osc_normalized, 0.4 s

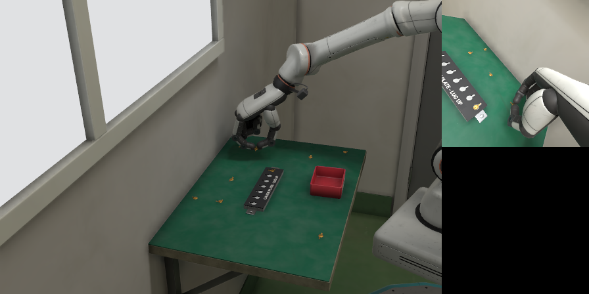R 570 169 36, -1 0 -100, 76 65 -1, 0, tips 25 54 155, 27 79 157, 9 64 90, -14 61 80, -31 59 73. Camera -288 1255 767, 60 -65 -46, -75 -66 -4

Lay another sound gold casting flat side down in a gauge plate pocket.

[-0.105, 0.059, 0.009, 0.005, 0.000, -0.434, 1.00, 0.000, 0.000, 0.000, 0.000, 0.000, 0.000, 0.000, 0.000, 0.000, 0.000, 0.000, 0.000, 0.000, 0.000, 0.000]
